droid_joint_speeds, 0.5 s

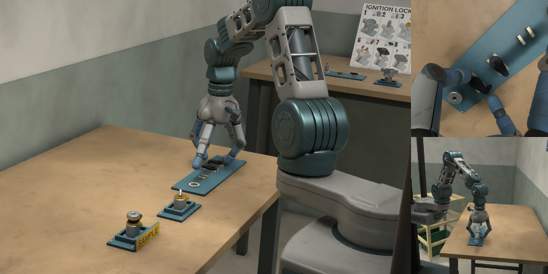R joints 6 22 25 104 0 51 -42, 566 -201 31, 0 0 -100, 97 25 0, 42, tips 0 -31 157, 124 0 138, 0 31 158, -124 0 138. Torso joints 561. Camera -353 1112 594, 56 -77 -31, -80 -60 6

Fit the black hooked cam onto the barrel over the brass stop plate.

[0.00, 0.00, 0.00, 0.00, 0.00, 0.00, 0.00, 0.81, 0.000, 0.014, 0.000, 0.000, 0.000, 0.000, 0.000, -0.013, 0.000, 0.000, 0.000, 0.000, 0.000]
